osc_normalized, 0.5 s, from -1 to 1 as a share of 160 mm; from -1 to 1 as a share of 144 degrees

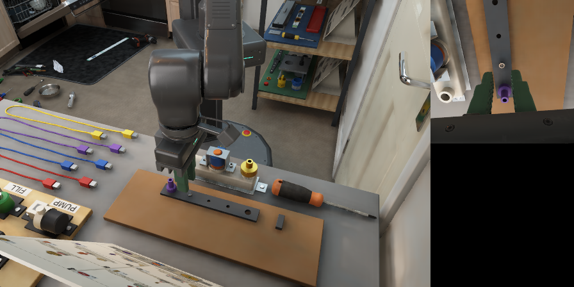R 652 -286 64, 0 0 -100, 77 -64 0, 21. Camera 1055 -367 527, -70 24 -67, 33 94 0

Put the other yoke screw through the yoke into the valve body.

[-0.001, -0.004, -0.071, 0.000, 0.000, 0.000, 0.61]
